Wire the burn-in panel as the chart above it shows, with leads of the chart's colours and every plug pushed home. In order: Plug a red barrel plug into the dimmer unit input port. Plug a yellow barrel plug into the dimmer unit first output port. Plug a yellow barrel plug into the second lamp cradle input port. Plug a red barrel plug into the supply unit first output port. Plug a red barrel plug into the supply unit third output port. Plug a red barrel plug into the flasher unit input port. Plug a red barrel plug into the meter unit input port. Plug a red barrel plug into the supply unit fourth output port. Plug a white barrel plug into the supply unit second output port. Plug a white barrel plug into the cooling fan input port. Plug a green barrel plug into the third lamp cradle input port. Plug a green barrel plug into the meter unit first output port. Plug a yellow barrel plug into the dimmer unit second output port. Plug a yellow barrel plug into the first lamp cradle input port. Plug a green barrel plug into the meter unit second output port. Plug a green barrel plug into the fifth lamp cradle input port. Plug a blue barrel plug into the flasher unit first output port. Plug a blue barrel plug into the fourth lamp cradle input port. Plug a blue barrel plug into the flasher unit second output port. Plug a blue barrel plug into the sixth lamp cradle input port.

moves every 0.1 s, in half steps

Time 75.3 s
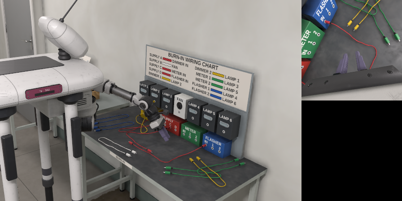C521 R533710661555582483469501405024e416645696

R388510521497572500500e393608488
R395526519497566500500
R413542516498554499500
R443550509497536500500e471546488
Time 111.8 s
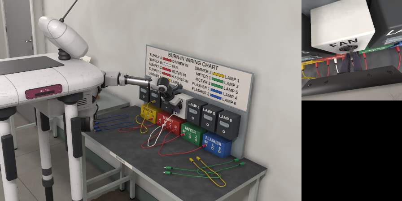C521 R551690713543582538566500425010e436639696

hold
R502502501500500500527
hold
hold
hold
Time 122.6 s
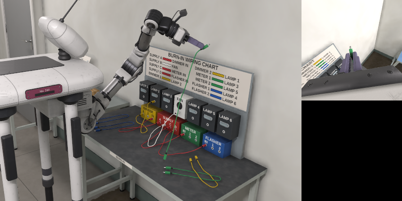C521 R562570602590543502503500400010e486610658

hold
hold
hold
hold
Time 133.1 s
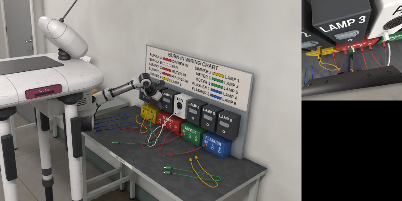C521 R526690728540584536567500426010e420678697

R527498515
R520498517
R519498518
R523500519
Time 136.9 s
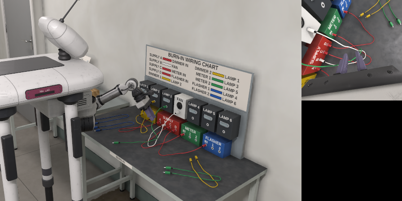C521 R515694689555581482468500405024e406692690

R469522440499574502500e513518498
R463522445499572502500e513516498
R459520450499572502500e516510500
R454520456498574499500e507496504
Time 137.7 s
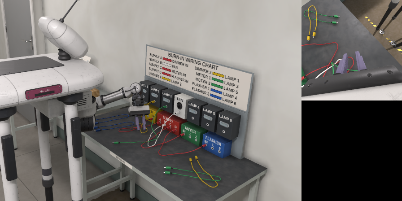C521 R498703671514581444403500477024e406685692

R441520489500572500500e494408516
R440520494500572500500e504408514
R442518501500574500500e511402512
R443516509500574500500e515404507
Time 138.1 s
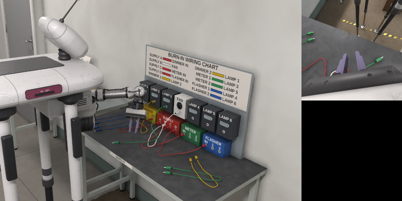C521 R486707669485581444404500527024e406667695

R447514516500572500500e523402504
R451508521500572500500e527402499
R454506527500572500500e534400494
R459510530500574500500e535420493
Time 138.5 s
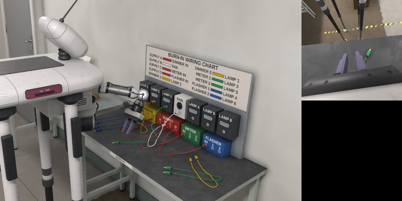C521 R476709673459581459429500570024e411647695

R465514536500572500500e529456496
R470524535500566500500e520492501
R476536535500560500500e512510505
R481542526500546500500e512500502
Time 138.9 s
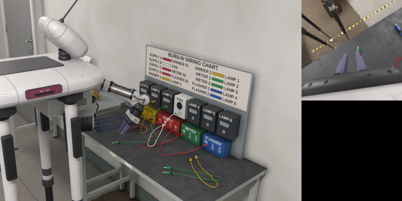C521 R469714680445581481468500595024e415642695

R486542517500532500500e514486499
R491528511500516500500e510482498
hold
hold
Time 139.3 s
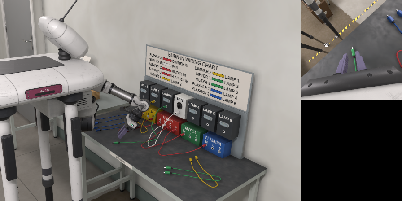C521 R467720682443581490483501599024e417640695

R500500500501500498500
hold
hold
R490516499502502501500
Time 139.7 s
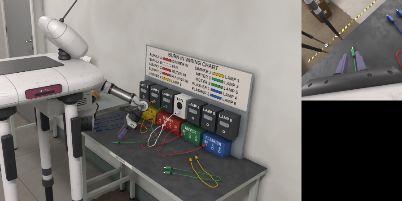C521 R467720682443582490483500599024e417640695

R480534502
R482540500
R490532502500502500500
R497522500
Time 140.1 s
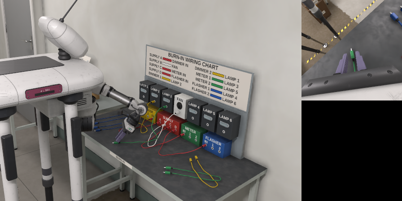C521 R464727682442581491484500599024e416644696

R500514500
R500508500
hold
hold
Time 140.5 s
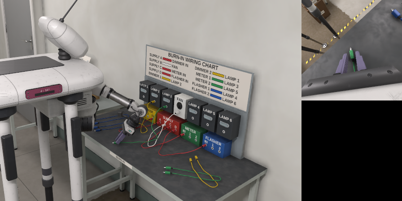C521 R464729682442581492485499599024e416645696

hold
R500498500500500500476
hold
R500500500
hold
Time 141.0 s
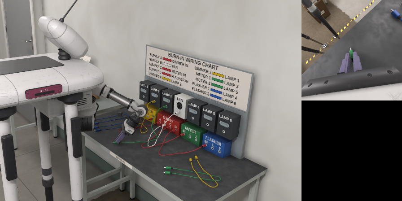C521 R464728682442581492485499599010e416645696

hold
hold
R501488498
R501464498498498499500e494472492
R506438487498488499500e492458488
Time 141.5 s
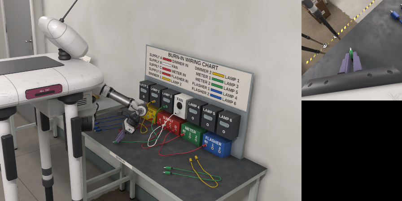C521 R464726682443581491485500599010e415643695

R513418469500470500500e490456487
R525418448499452502500e496462489
R534432435499438502500e498470490
R545454428499428502500e498478493
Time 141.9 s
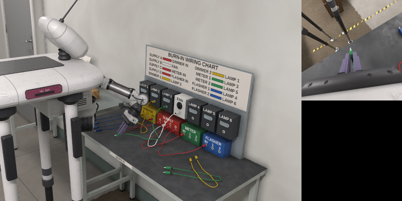C521 R469710673448582475457500590010e414635693

R553474427500424500500e498488496
R560488433500424500500e495514503
R564498436500426500500e487538510
R568502445500426500500e489530507
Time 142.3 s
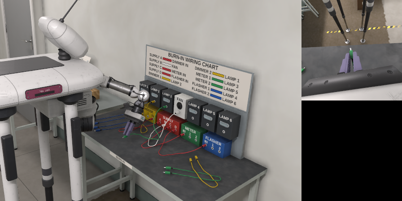C521 R480707660466582453418499557010e413637693

R574502450500424500500
R576500457500424500500e486524504
R578500464498424499500e485524503
R579502472500424497500e488506498
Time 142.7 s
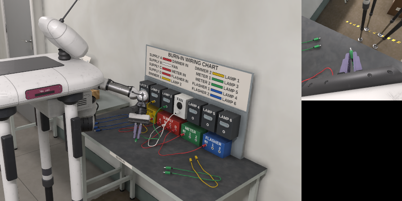C521 R495707651494581442400499509010e411641694

R578502479501424498500
R577502486501426498500e491498498
R575502495501426498500e498490496
R572502501501424498500e502482494
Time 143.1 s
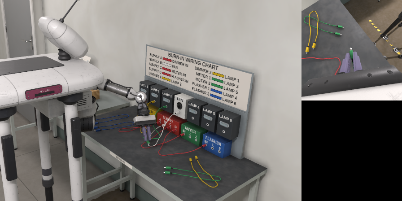C521 R511707648523581447409499459010e410639693

R569502508501424498500e506472492
R565502513501424498500e511474493
R560502519501426498500e518470494
R553502521501426498500e525460492
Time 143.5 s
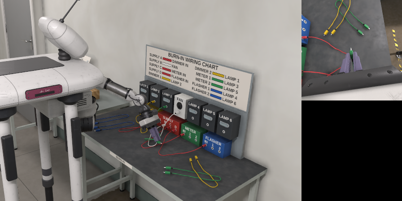C521 R523707650546582466441500419010e413633692

R545500525501428498500e533448486
R538500527501430498500e535464490
R532500530500430500500e530508507
R527498530500428500500e528556526
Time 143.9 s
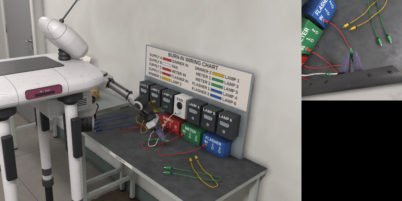C521 R531707656557582491486500401010e419628691

R520494532501426498500e535572530
R514490533501426498500e547546519
R507490532501424498500e560510506
R508498533502426501500e570492501
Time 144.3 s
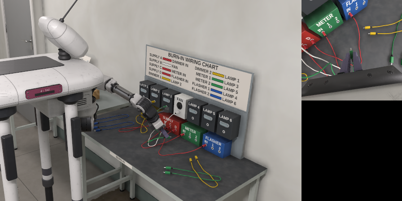C521 R534705662554581520536500407010e427637695

R524518546502436501500e579504499
R545538561500450500500e578522501
R567554572500470500500e568538503
R580556576e558544502
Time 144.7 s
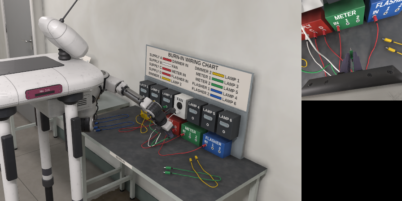C521 R542712673544582538566500425010e442641695

R581552574e548544502
R572540563e538538501
R554530548e534526497
R538518532
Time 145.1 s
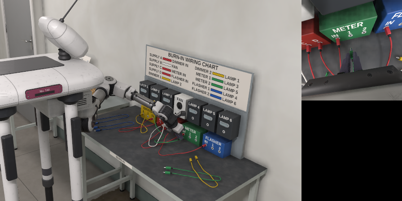C521 R557720686543582539567500426010e451648695

R518510515
hold
R500500500
hold
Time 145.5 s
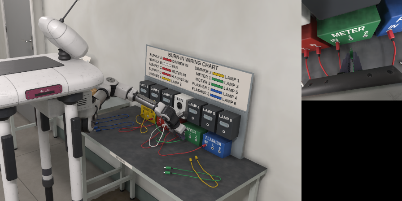C521 R559721688543582539566500425010e452649695

hold
hold
hold
R515498504
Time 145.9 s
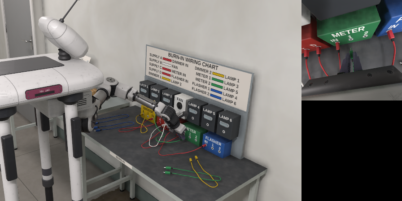C521 R559721688543582538566500425010e452649695

R528498510
R531498513
R524500515
R521500518
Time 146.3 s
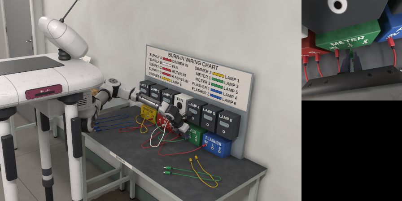C521 R565721691543582539567500425010e456650694

R521500518e514500496
R524500518e514502496
R526500522e514504496
R524500521e511502496
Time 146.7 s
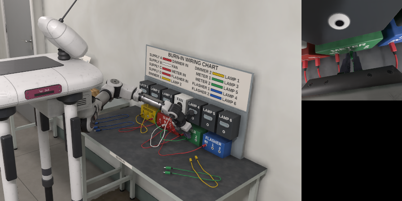C521 R567721694541583537567500425010e459651694

Re507502498
R511498509
R506498505
hold
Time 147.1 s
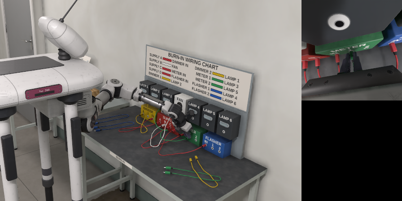C521 R568721694542583538566500425010e459651694

R506498505
hold
R506498505
hold
R500500500500500500500
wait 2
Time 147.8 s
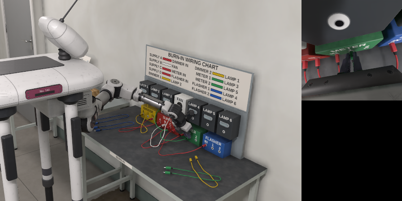C521 R568721694542582538566500425010e459651694

hold
R500500500500500500515
hold
hold
hold
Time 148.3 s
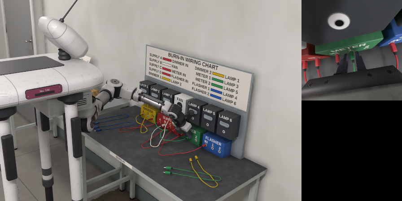C521 R568721694542582538566500425025e459651694

hold
hold
R497496497501500498500
R486480488503500497500
R469464474
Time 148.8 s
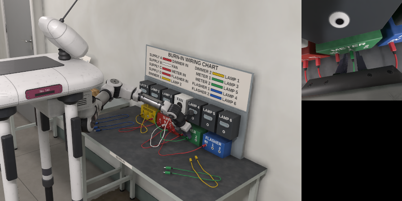C521 R567720693543582538566500425025e458650694

R451454459e462462505
R437450444e455456504
R423450433e452454501
R416452426e450456500
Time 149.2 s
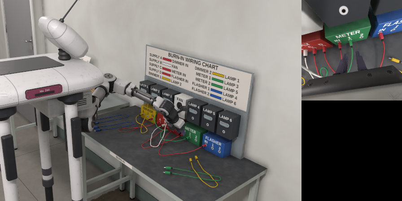C521 R555710682544581539566500425025e449642695

R415454423500498500500e456456497
R434456420500490500500e486458491
R474462416500470500500e557480482
R521470413499452502500e625512472
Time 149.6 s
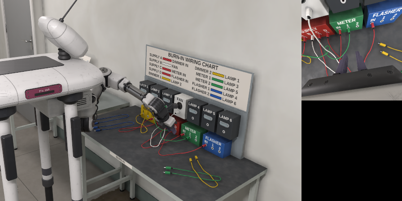C521 R542701667541581543572500431025e447635693

R554482412499440502500e668520450
R567494415499436502500e674500421
R569502412500434500500e666496402
R566518412501436498500e649512395
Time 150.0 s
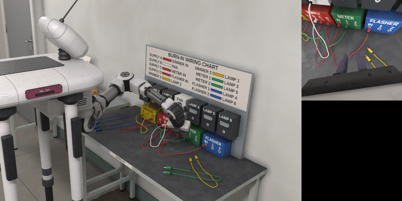C521 R554700650519582555595500468025e480637680

R559542414501442498500e629524394
R549564429500452500500e600522404
R533576457500470500500e565522432
R522576487500486500500e534528466
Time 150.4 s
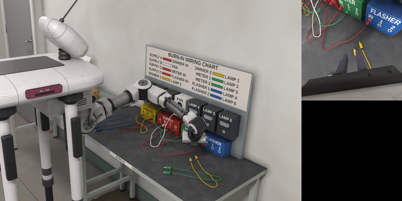C521 R565711636499581558600500501025e501641661

R513564506
R509542511
R505520507
hold
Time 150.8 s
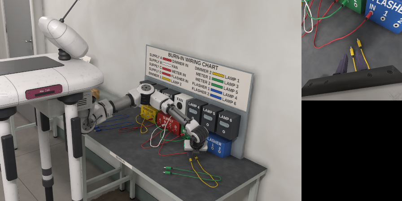C521 R567720637498581558600500503025e504646660

hold
hold
R500516513501498498500
R499532523
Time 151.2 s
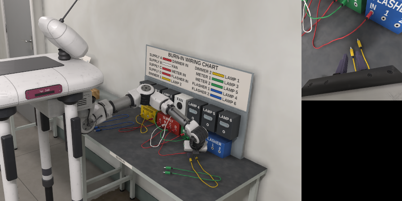C521 R566722638498581558600500504025e503647660

R498538521
R498530512
R500522503
R500514500
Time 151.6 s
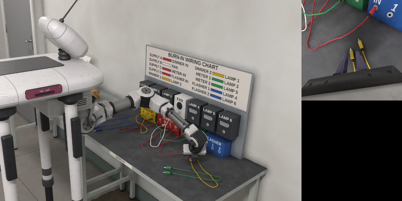C521 R566728641498581558600500504025e503650662

R500508500
hold
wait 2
R500500500500500500475
Re500490497
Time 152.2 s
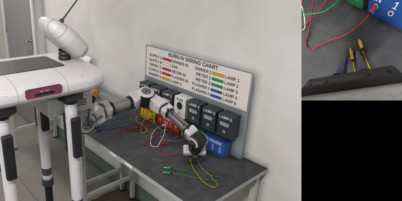C521 R566729641498581558600500504025e503651662

hold
hold
hold
hold
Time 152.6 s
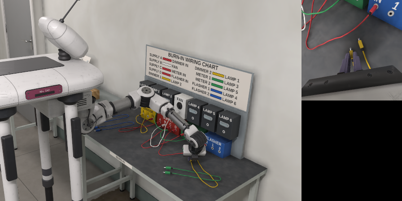C521 R566729641498581558600500504010e503650661

hold
hold
R495488496
R488468490
R481442479499502502500
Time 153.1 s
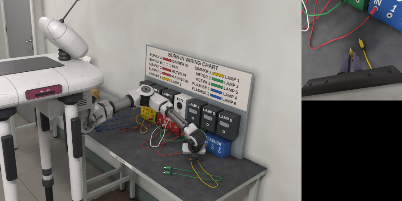C521 R565725639499581558600499503010e503648662

R476418469499508502500
R484398460499520502500e482434500
R500386453500540500500e480426496
R517382449500556500500e475426495
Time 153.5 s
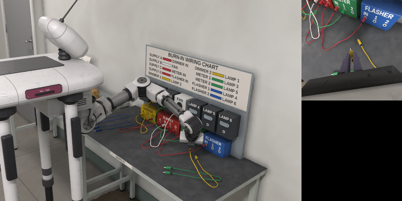C521 R563704631510582557599500484010e499637662

R528384448500566500500e473434498
R535386449500568500500e475460508
R538386446500570500500e478480513
R537388447500572500500e485502518
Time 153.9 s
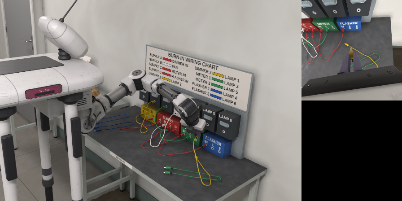C521 R570681620535582546580500440010e494628663

R538386449503572497500e487502515
R538386449505572494500e493510515
R538388449508572488500e494512513
R538386449507570482500
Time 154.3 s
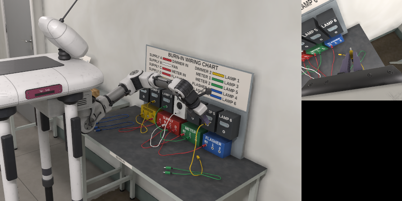C521 R578658610558577526541500409010e492629666

R537382450505568478500e498518512
R532376456504560477500e502516507
R523372470503544474500
R513366482503526474500
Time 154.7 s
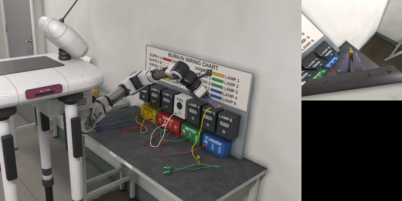C521 R583632602575566504506500400010e492630667

R505362491501512474500e503480484
R501360496501504474500e508478478
R501364498501500474500e517484470
R500362500501498474500e514474468
